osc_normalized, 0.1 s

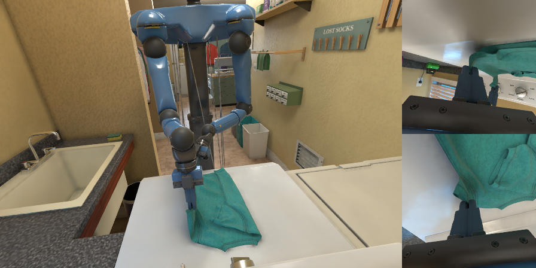R 643 -112 1020, 28 3 -96, 8 99 6, 3. L 396 -102 985, 70 -48 -52, 57 82 1, 4. Base. Camera 1113 -103 1478, -91 7 -40, 11 99 -7

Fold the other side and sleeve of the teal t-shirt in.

[-0.001, 0.029, 0.004, -0.043, -0.012, 0.030, 0.96, -0.001, 0.012, 0.004, -0.071, 0.026, 0.067, 0.98, 0.000, 0.000, 0.000]
